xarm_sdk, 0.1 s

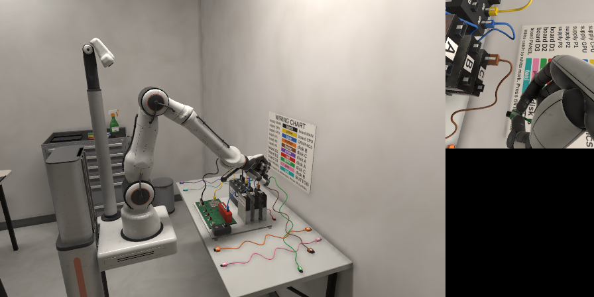R 691 70 248, 69 -31 -65, 47 88 8, 0, tips 24 50 155, 26 79 158, 9 64 89, -15 61 79, -31 60 72. Base. Camera 27 -1048 814, 33 90 -29, 94 -35 -1
arm.set_servo_cartesian([690.7, 69.8, 247.8, 172.7, 49.1, 146.1])
arm.set_gripper_position(1)
arm.move_thumb(24.2, 50.2, 155.3)
arm.move_index(25.8, 79.3, 157.8)
arm.move_middle(9.4, 64.0, 89.1)
arm.move_ring(-14.8, 61.4, 78.8)
arm.move_little(-31.4, 60.0, 71.8)
base.move(0.0, 0.0, 0.0)

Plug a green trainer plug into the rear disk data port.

arm.set_servo_cartesian([689.3, 86.5, 233.3, 178.0, 53.7, 160.6])
arm.set_gripper_position(0)
arm.move_thumb(27.3, 67.8, 146.1)
arm.move_index(29.0, 63.2, 148.7)
arm.move_middle(9.3, 64.0, 88.3)
arm.move_ring(-15.2, 61.7, 78.3)
arm.move_little(-31.3, 59.8, 71.2)
base.move(-0.1, -0.1, 0.0)
